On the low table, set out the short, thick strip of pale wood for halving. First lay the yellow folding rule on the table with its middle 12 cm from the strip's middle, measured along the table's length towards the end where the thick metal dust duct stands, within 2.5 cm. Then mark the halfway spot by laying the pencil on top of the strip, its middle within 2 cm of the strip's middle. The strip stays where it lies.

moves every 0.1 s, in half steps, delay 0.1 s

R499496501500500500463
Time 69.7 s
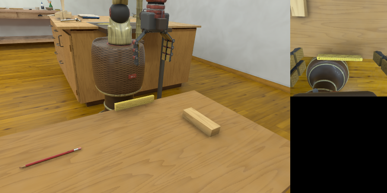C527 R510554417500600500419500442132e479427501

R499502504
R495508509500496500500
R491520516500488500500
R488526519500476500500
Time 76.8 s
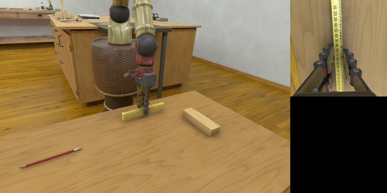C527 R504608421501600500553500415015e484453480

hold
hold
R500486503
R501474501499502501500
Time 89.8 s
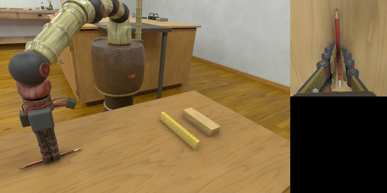C527 R433612350500600500449500586007e445508450

R500496506500500500497
R500496506
hold
hold
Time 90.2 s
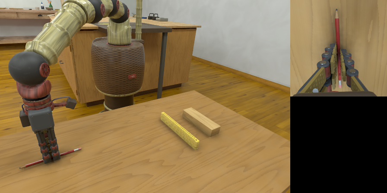C527 R433612350500600500449500586006e445508450

R500486506
R500474506
R503450506
R510432510
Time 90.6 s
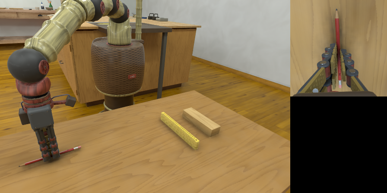C527 R433608351500600500449500586006e445504450

R535422519
R560430529
R585454538
R596480543
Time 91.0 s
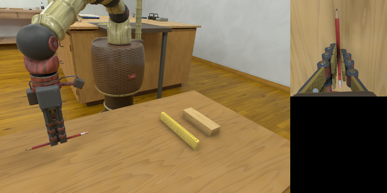C527 R444595355500600499449500586006e451486454

R601496547
R602496546
R602494546
R602494546
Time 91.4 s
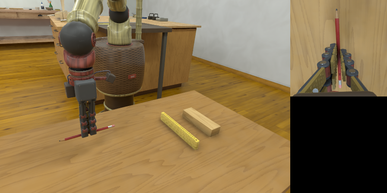C527 R465595364499600500449500586006e462476458

R602496546
R601496547
R602496546
R602496546
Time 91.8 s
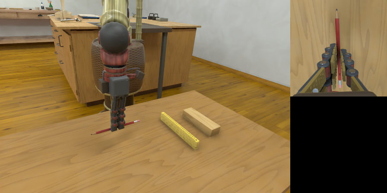C527 R486595373499600500449500586006e473469463

R602496546
R602496546
R602496546
R601494545
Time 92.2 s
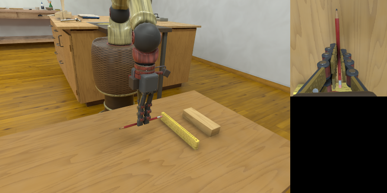C527 R508595382499600500449500586006e484466467

R601496547
R602498546
R602496546
R601496545
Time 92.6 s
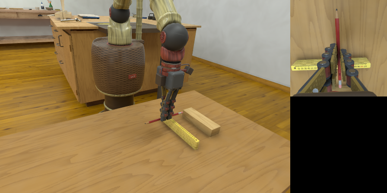C527 R526595390499600500449500586006e492465470

R601496545
R601496545
R601498545
R596500543500500497500
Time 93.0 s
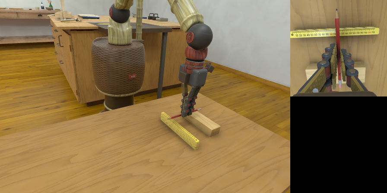C527 R550595400499600500449500586006e506466476

R582510538
R563518529
R536520517
R513518507
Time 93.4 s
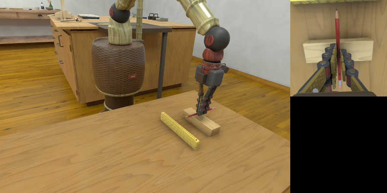C527 R564598406499600500449500586006e514470479

R499510501
hold
hold
hold
hold
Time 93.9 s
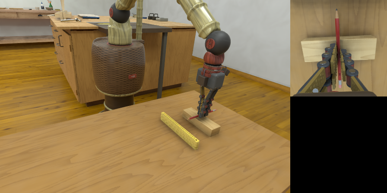C527 R564600406500600500449500586006e514471478

hold
hold
hold
R496496499
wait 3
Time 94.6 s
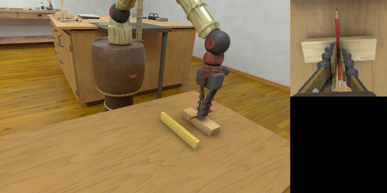C527 R564600406500600500449500586006e514471478

R499500501
R499504501
R497508503
R499508501
R499508501
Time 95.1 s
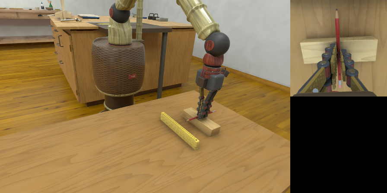C527 R564602406500600500449500586006e514472478

R499508501
R497508500
R499496501
hold
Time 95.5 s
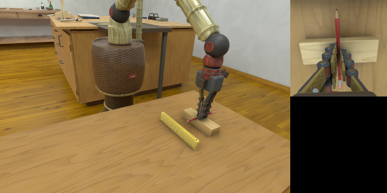C527 R564603406500600500449500586006e515473478

hold
R496496502
hold
hold
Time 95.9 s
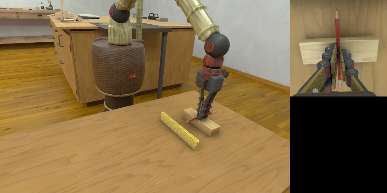C527 R564603406500600500449500586006e515473478

hold
hold
R499496501500500500509
hold
hold
R497494500
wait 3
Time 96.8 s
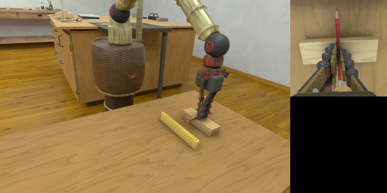C527 R564602406500600500449500586006e514473478

hold
hold
hold
hold
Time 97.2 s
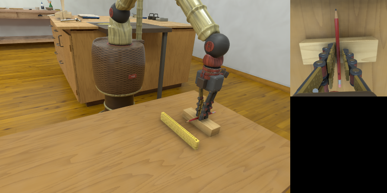C527 R564602406500600500449500586015e514473478

hold
hold
hold
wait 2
R499488501
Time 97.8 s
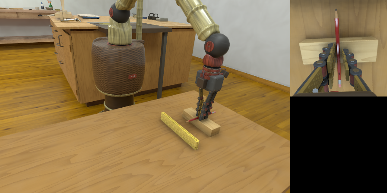C527 R564602406500600500449500586015e514473478

R499476501500500500540
R499454501500500500540
R499436501500500500540
R497414500500500500540
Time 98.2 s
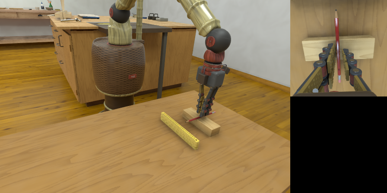C527 R564595406500600500449500586017e513468480

R496404502500500500540
R497406500500500500540
R499420501500500500539
R499444501
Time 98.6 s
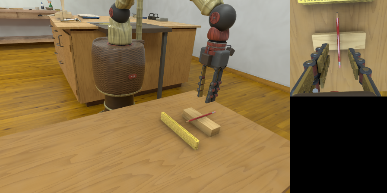C527 R564578406500600499449501586044e511460483

R499464501
R497482500
R497492500
hold
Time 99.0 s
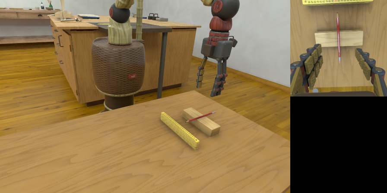C527 R564572406500600499449500586070e510456484

hold
hold
hold
hold
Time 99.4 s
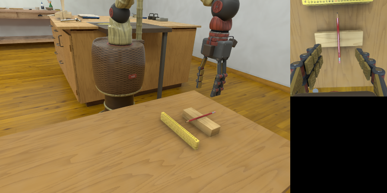C527 R564572406500600499449500586070e510456484

hold
hold
hold
hold
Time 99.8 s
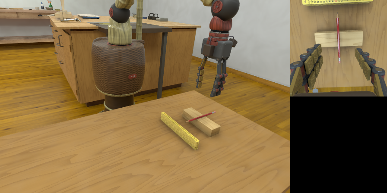C527 R564572406500600499449500586070e510456484

done
